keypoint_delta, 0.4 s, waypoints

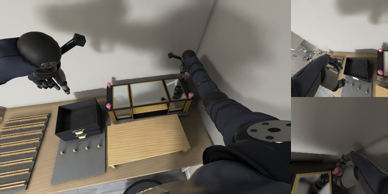R 251 623 681, -4 99 -9, 40 10 91, 34, tips 15 22 124, 24 71 126, 6 71 125, -10 42 58, -22 40 53. L -297 352 316, 0 100 -1, 82 0 -57, 29, tips 15 -25 124, 24 -68 125, 7 -69 125, -10 -40 66, -21 -39 60. Base. Head -25 52. Camera 827, 0 79 62, 100 0 0

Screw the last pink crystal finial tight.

R494501501549500503482498491t500507500i500496500m500494500r500498508l501499507 L500500499503501498497501504t500500500i500500500m500500500r500501499l500500500 B500500500
